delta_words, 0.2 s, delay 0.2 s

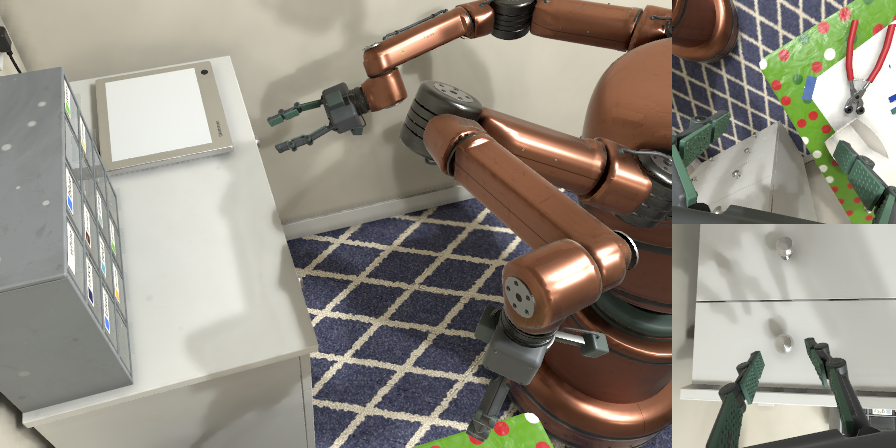R -121 954 1040, -92 33 -19, 28 26 -92, 62. L 229 798 348, 0 100 0, -48 0 -88, 138. Camera 1023, 1 78 63, 100 -1 0

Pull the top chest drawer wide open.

R left 29 down 9 near 6 tipaway 0 close 15 L right 0
